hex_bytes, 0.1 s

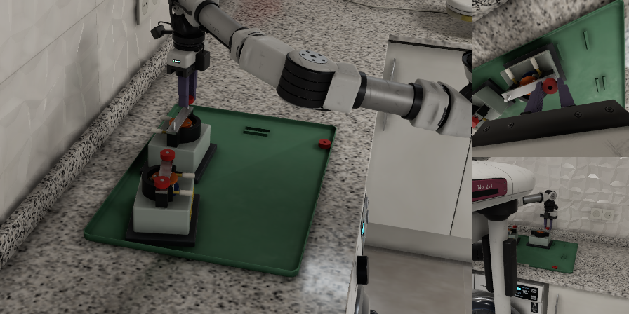R -70 725 1571, 0 100 0, 38 0 92, 27. Base. Camera 1762, 2 48 88, 100 -5 0

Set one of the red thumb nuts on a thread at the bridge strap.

8027FE817800800800FFF800800800
